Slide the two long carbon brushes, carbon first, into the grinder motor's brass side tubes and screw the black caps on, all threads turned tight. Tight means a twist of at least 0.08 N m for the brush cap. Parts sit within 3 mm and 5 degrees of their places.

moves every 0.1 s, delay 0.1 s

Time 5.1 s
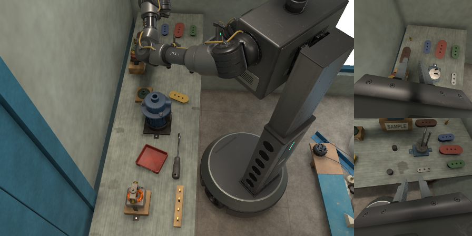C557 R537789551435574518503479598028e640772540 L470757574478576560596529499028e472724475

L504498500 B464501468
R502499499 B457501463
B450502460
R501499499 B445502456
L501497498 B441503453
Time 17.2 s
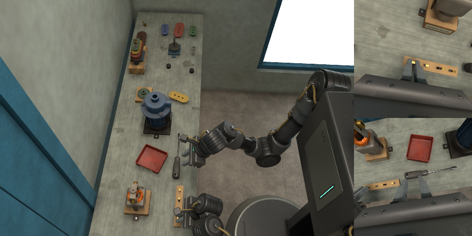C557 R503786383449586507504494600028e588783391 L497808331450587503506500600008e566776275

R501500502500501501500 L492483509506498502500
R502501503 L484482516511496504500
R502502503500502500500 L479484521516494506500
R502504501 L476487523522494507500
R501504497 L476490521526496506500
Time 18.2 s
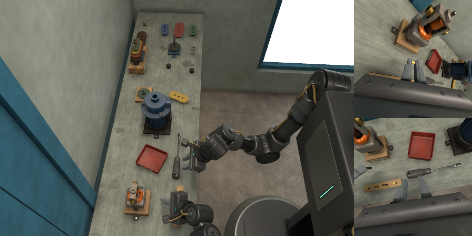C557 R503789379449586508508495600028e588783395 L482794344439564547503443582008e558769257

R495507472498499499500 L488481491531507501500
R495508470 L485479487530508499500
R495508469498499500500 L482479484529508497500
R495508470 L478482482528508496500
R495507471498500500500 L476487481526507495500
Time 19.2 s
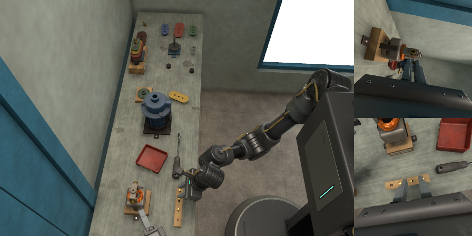C557 R499796353450587504507500600028e576778396 L463782330455504589502400505008e554763250

R500500498
L501500501500500500500
hold
hold
L500500500
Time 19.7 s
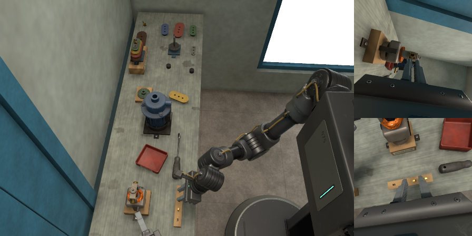C557 R499796351450587503506500600028e575777395 L461782329456500590500400500008e551762252

hold
R500500500
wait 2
R500508499
R500515499
R500520499500501501500
R500521499
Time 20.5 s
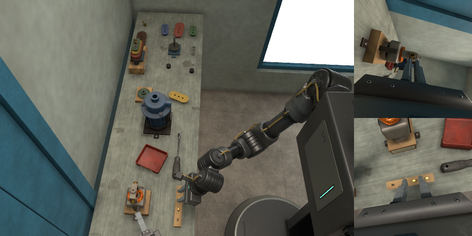C557 R499800350450587503506500600028e574777398 L461782329456500590500400500008e551762251

R500519499499500500500
R500515500
R501510500
R500506500
hold
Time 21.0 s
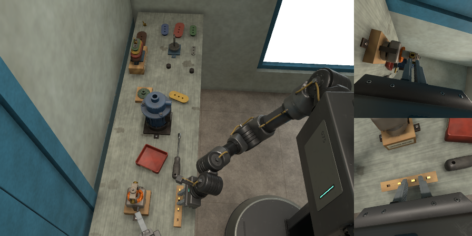C557 R499808350450586503507500600028e570775405 L461782329456500590500400500008e551762251

hold
hold
R501500500500500500471
hold
hold
hold
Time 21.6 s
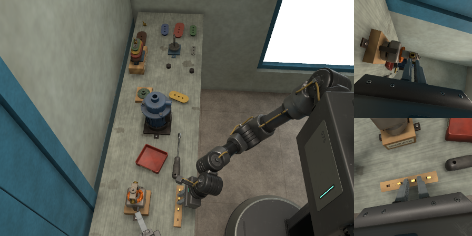C557 R499809350450586503507501600014e570775406 L461782329456500590500400500008e551762251

hold
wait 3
R500494500
R499488500
R496483500498501501500
R491482501494501503500
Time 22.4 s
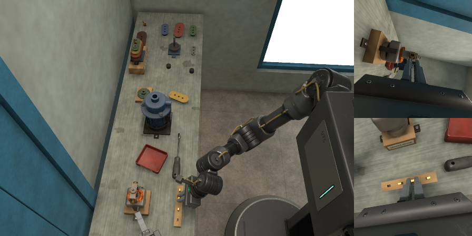C557 R498806350450586503507501600008e571775404 L461782329456500590500400500008e551762251

R482483503488502505500
R475485506484502507500
R471487509479502508500
R472490512475501509500
R475491516472500509500
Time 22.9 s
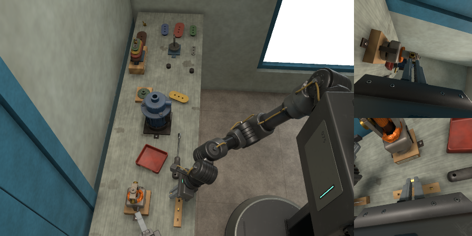C557 R489799352443581487509522597007e570775410 L461782329456500590500400500008e551762251

R478491520471498508500
R481491522470497507500
R482490523470497505500e516504521
R483489521470496503500
R483487518470496502500
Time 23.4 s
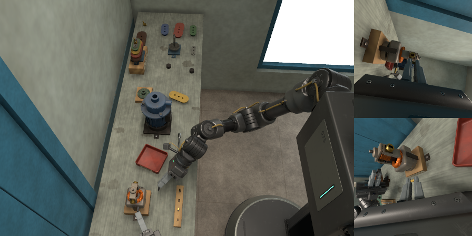C557 R478794361435558450502566575007e576775426 L461782329456500590500400500008e551762251

R483485514470495501500
R483484511471495500500
R483484507473495499500
R484486502475496498500
R486488498477497498500
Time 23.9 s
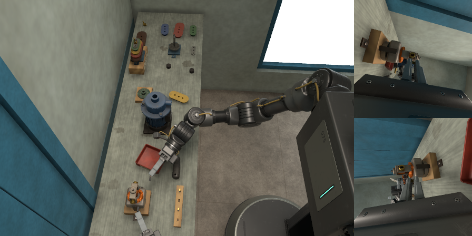C557 R469787368440525424497594533007e572772430 L461782329456500590500400500008e551762251

R488490497480497498500
R491492496485498498500
R493494497489499499500
R496497499
R499498500498499500500
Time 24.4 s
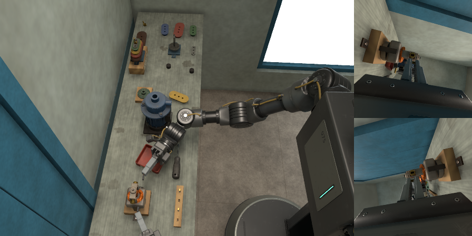C557 R464783367444502417500600502007e564767426 L461782329456500590500400500008e551762251

R500499500
R500500500500500500500
hold
hold
hold
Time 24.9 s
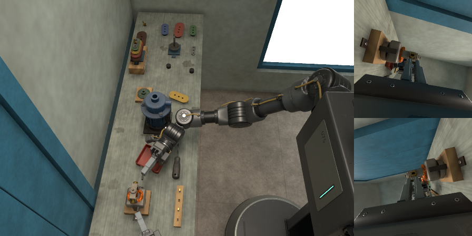C557 R463782367444500417500600500007e563767426 L461782329456500590500400500008e551762251

R499500500 L499500500
R497500500 L497500501
R495500500 L495501502
R494501499 L494501502
R494501500 L494500501
R494500500 L494500501
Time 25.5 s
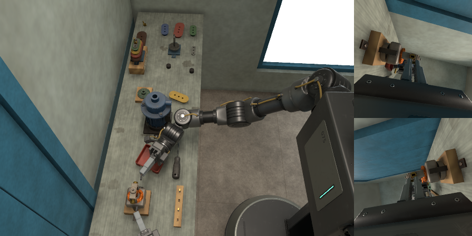C557 R462783367444500417500600500007e561765426 L459782329456500590500400500008e550760253

R494500500 L494501501
R494500499 L494501501
R494501499 L494500502
R495501499 L495500503
R496500497 L496500504
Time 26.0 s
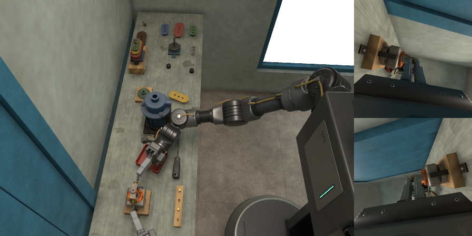C557 R459783367444500417500600500007e557762425 L456783330456500590500400500008e546758255

R497500495 L498500505
R499500494 L499500506
R500501494 L500500506
R500500495 L501500506
R500500494 L501500506
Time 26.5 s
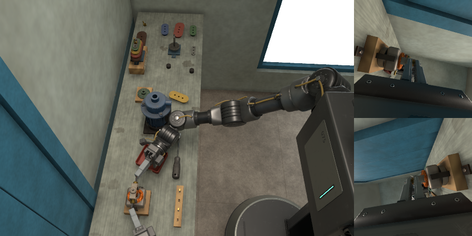C557 R457783365444500417500600500008e555761423 L455783332456500590500400500008e545757258

R500500493 L501500507
R499500493 L500500506
R499500494 L501500506
R500500496 L501500504
R500500498 L501500503
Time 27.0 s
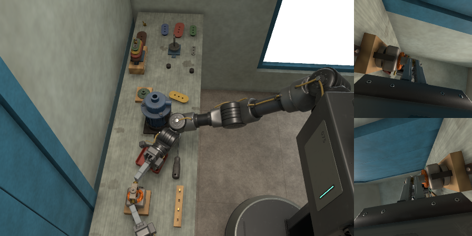C557 R457783361444500417500600500008e555761421 L455783336456500590500400500008e545757259

R500500499 L500500501
hold
hold
hold
R500500500500500500510 L500500500500500500510
hold
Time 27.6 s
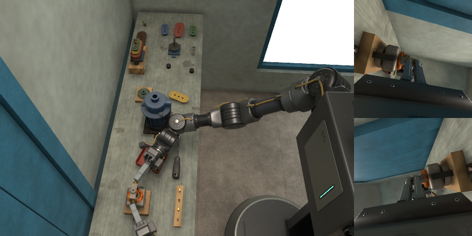C557 R457783361444500417500600500008e555761421 L455783336456500590500400500008e545757260

hold
hold
R501500502 L500500497
R501500507 L500500493
R501500510 L500500490
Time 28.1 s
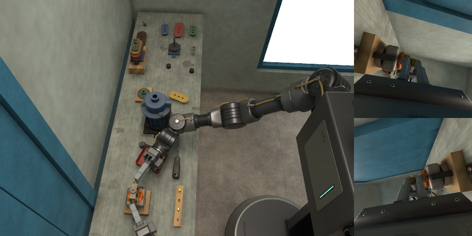C557 R457783361444500417500600500018e555761421 L455783336456500590500400500018e545757260

R501499510 L500499491
R501499507 L500500493
hold
R500500501
hold
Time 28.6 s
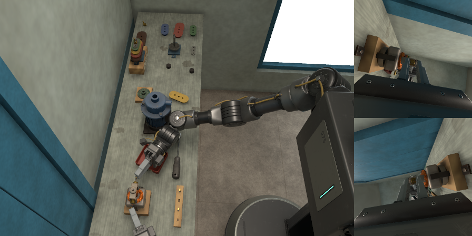C557 R457783365444500417500600500018e555761424 L455783332456500590500400500018e545757257

R500500500500500500482 L500499500500500500482
hold
L500500500
hold
R500500499 L500500501
R500500497 L500499503
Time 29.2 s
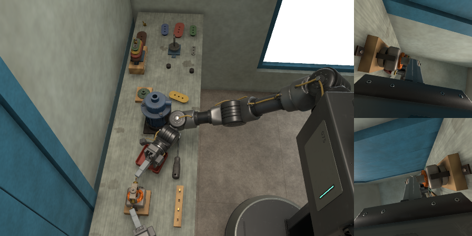C557 R457783365444500417500600500000e555761424 L455783332456500590500400500000e545757257

R500500495 L500499506
R500500493 L501500507
R499500493 L501500507
R499500494 L501500506
R500499495 L500500505
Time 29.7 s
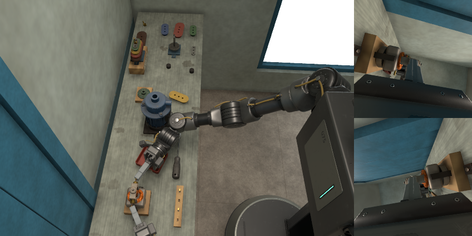C557 R457783362444500417500600500000e555761422 L455783335456500590500400500000e545757259

R500500496 L500500504
R500500496 L500500503
L501500502
L500500503
R500500498
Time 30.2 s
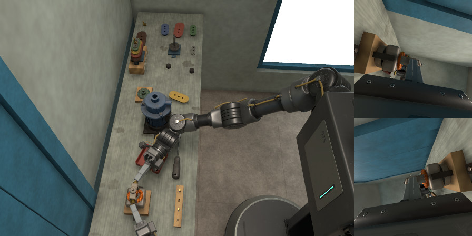C557 R457783361444500417500600500000e555761421 L455783336456500590500400500000e545757260

hold
hold
R500499502501499500500 L499499498499500500500
R500499507502499500540 L497498493498500500540
R500497513507499499540 L494495489495501500540
R501495515512497498540e499495513 L491491487491501500540
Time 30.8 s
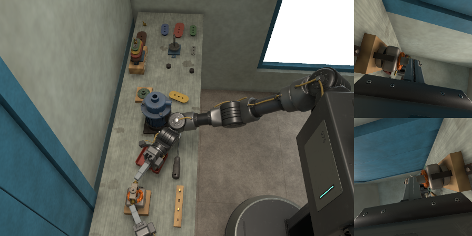C557 R457783362445502417500600503000e555761422 L455783335456502590500400502009e545757259

R501493516517496498540e496490516 L488485488487501500530
R501492515521495497500 L486483488484501500500
R502493513525495497500 L484479488481502500500
R505495512527495497500 L484478487478501500500
R508499510528496498500 L485474488475501500500
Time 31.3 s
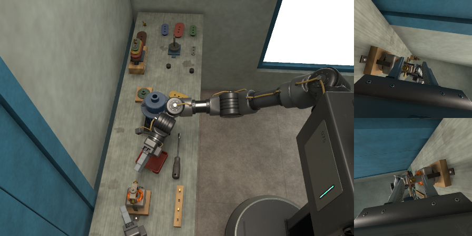C557 R458780370451533419503593537046e553756430 L448775329458525587500404528046e538747252

R511503507529496498500 L488473488473501500500
R513507504530497499500 L490469487471500500500
R515510503531497500500 L492469486470499501500
R517514501530498500500 L495470487470498501500
R518514500529498501500e493495492 L497471488469498502500
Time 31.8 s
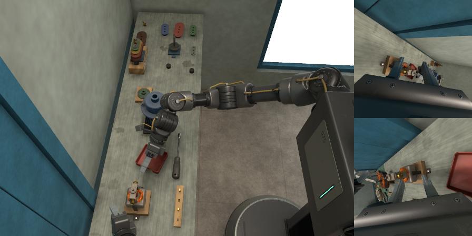C557 R464783373456570444501563578046e549749435 L443761322457562566500427569046e528726249

R518515499527498502500e494498489 L499474488470498502500
R517514499525497503500e494499488 L501479488472497502500
R515513499522497503500 L502484489475497502500
R514512498519497503500 L502488491478498503500
R511510498515498503500 L502493493483499502500
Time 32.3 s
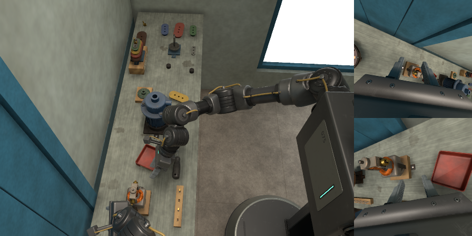C557 R472790372454585476495525597046e546748431 L442749316452583528499467595046e521705257

R508507499510499502500e496497495 L502496495488499501500
R504503500505499501500e497496499 L501498497493499501500
hold
hold
hold
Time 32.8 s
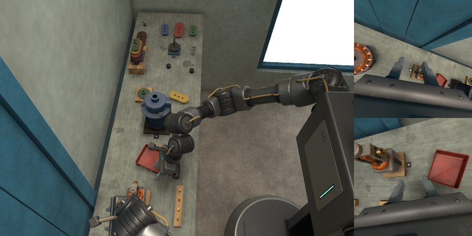C557 R475792372452586486493512599046e545747429 L443748314450585515498482598046e520699263

B500500499
B499500493
B497500480
R501500501 L501500502 B496500466
R502500503500500500500 B494500453
L501499504 B492500442
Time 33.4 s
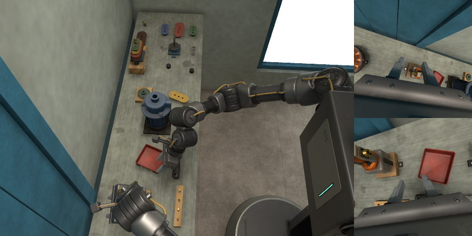C557 R479792383451587490500512599046e551747434 L443748328451585519505482598046e517699269

B491501435
B491501430
R501499500 L501499500 B491501428
R500500500500501500500 B491501428
B491501432
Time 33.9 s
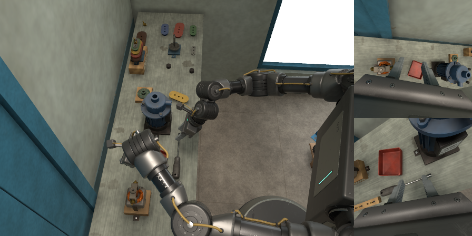C557 R501792421450587503526512596046e582747451 L452748378458585530530482594046e508699300

B491501437
B492500446
B494500456
L499500498 B496500469
R498500499 L498501498 B498500482
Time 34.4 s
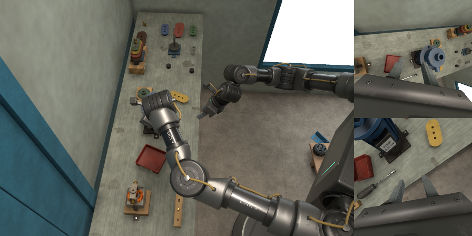C557 R525792447452587513546512588046e613747459 L469748414465585538549482585046e507699328

R498500498 L498501498 B502500493
R498499498500499500500 L498501497 B509500492
B519500483
B529499472
R500503504 L499502506 B538499463
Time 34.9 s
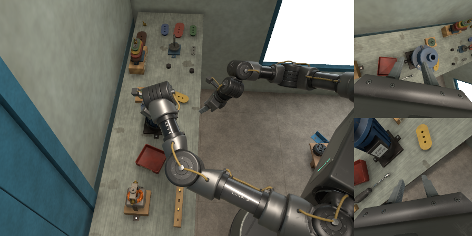C557 R527791455452586516550512586046e617747462 L468747425467585541553482582046e504699337

L500502506 B546498457
B553498451
B558497447
B561497444
R501501502 L501501502 B562497443
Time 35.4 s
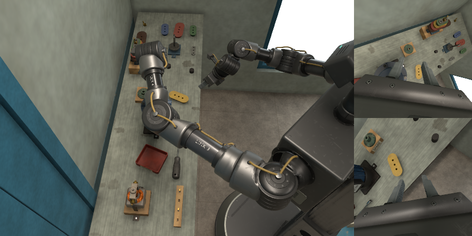C557 R529792493456587524565512575046e619747482 L466748474475585546568482571046e486699378

B563497442
B559497444
B556497447
B550497454
R500498498 B544498460
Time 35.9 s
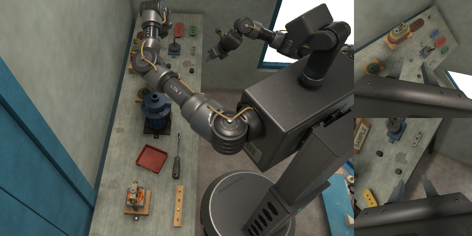C557 R541793535462587532579512560046e626747505 L475748531485585550581482555046e474699433

L500498498 B536498468
B526499477
R500498498 B516499487
R499497496 L499497495
hold
